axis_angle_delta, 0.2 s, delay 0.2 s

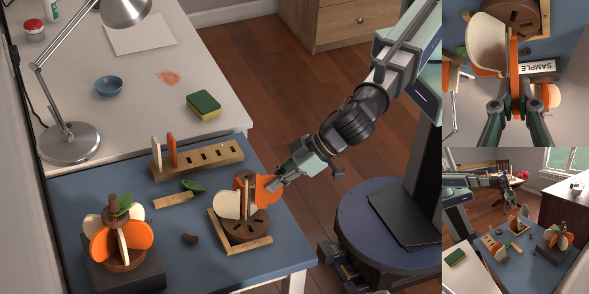R 665 327 145, 71 -17 -68, 24 97 0, 7. Base. Camera 1128 1289 1217, -25 -70 -67, -94 34 -1

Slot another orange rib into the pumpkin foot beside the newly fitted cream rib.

position: 0.8 0.3 -3.8; rotation: 0.00 0.00 -1.00 16.1; gripper: 0.0
base: 0.0 0.0 0.0
